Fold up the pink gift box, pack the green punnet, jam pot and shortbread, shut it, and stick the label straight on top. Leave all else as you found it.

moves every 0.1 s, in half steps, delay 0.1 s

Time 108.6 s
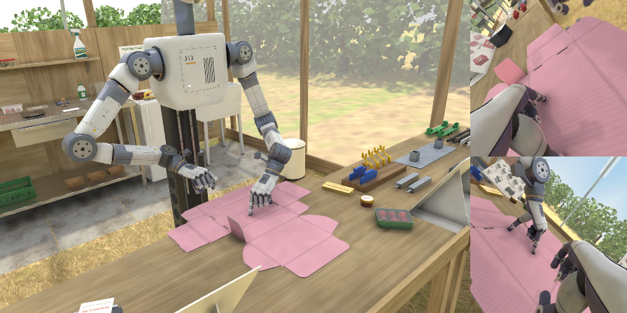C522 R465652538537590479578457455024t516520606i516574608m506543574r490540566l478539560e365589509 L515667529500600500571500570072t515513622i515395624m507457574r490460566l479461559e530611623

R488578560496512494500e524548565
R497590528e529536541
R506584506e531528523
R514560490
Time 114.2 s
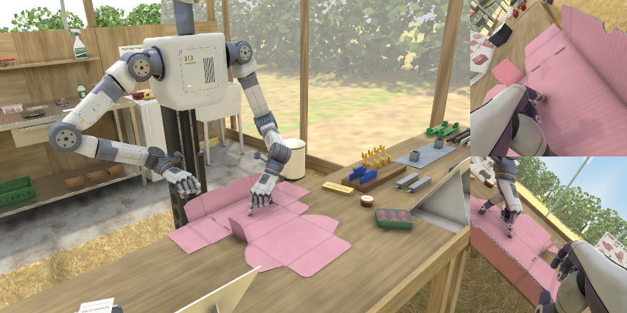C522 R451649522536589472571455446024t516520606i516574608m506543574r490540566l478539560e354578509 L515667528501600500571499570073t515513622i515392623m507457574r490460566l479461559e529611623

R486542492494504492500
R504562490500500500500
R531548471506490508500
R549522455512482516500
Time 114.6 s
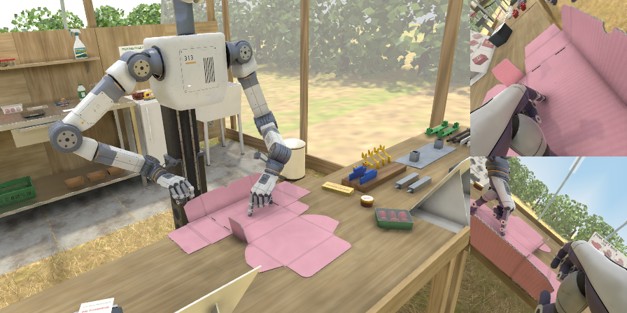C522 R447655521541585467566447447024t516520606i516574608m506543574r490540566l478539560e354580511 L515667528501600500571499570073t515513622i515392623m507457574r490460566l479461559e529610623

R551502451513474520500
R543494461511470520500 Li502497498
R539492467510468518500 L500518502498502502500
R541494471510468516500
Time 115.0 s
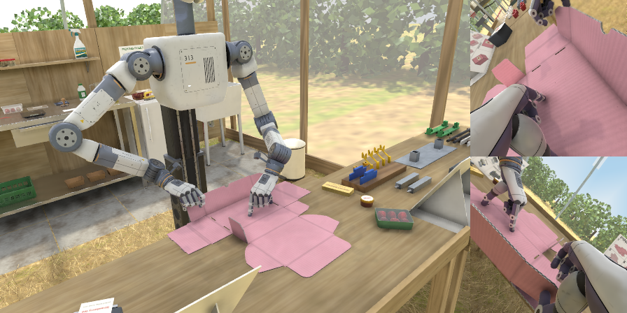C522 R456657513535591479580460455024t517520606i516574608m506543574r490540566l478539560e358577504 L515667528501600500571499570073t515513622i515392623m507457574r490460566l479461559e529610623

R543496477506466514500
R546498485504464512500t499500500e535486453 L500518502
R548500491504464510500
R550498497504464508500
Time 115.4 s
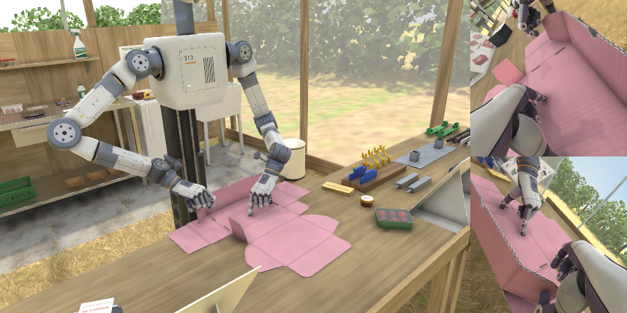C522 R464657510529595491592470474024t517519606i516574608m506543574r490540566l478539560e362574495 L515667528501600500571499570073t516513622i515393623m507457574r490460566l479461559e529611623

R550496509502464506500
R551494525500464502500
R545492543500464500500 Lt497494501
R538492559500464500500
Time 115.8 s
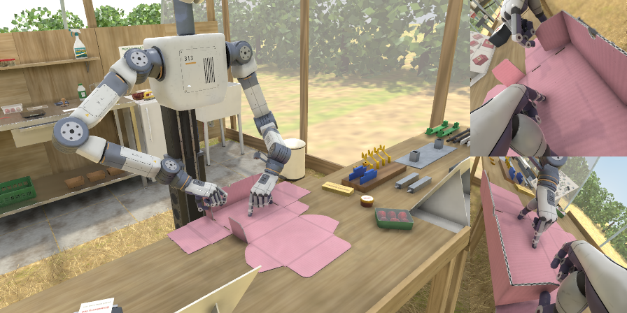C522 R474656512526596499596474498025t516519606i516574608m506543574r490540566l478539560e373572486 L515667528501600500571499570073t516513622i515393623m507457574r490460566l479461559e529611623

R526496573500466502500
R516504582502470502500t501501500
R502514584502472500500
R494510562502476500500
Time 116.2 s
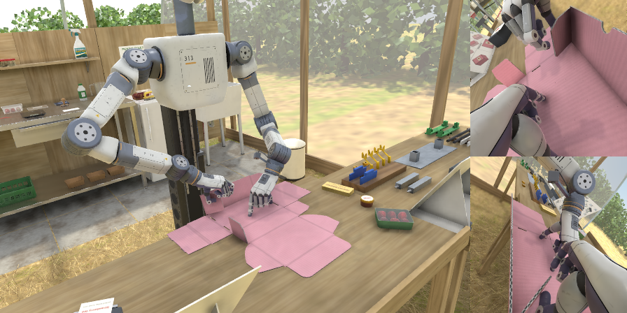C522 R479655526525597505594474521025t516519606i516574608m506543574r490540566l478539560e383573481 L515667528501600500571499570073t516513622i515393623m507457574r490460566l479461559e529611623

R496480504
R502448444500496502500e511428456
R500438410498500506500t501500500
R482450410498496508500 Li501496498
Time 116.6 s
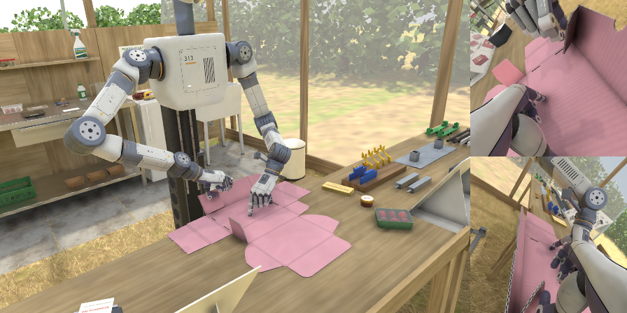C522 R479651530525597508592474531024t516520606i516574608m506543574r490540566l478539560e387568478 L515667528501600500571499570073t516513622i515393623m507457574r490460566l479461559e529611623

R446474425502492502500t500499500
R414496444506486492500t499500500
R395508455506484486500
R391510457506484486500
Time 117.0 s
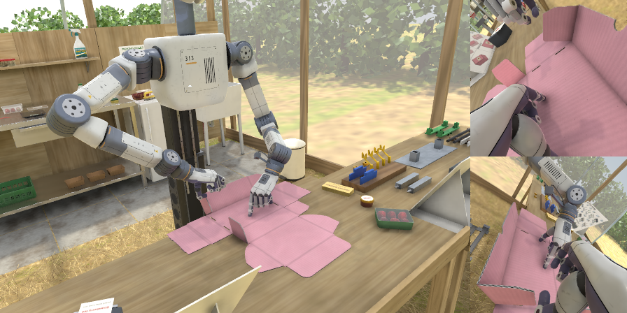C522 R469645515524597510590474535024t517520606i516574608m506543574r490540566l478539560e378554475 L515667528501600500571499570073t516513622i515392623m507457574r490460566l479461559e529611623

R391508455508484486500
R409508460508486488500
R445504475504490492500
R484502490
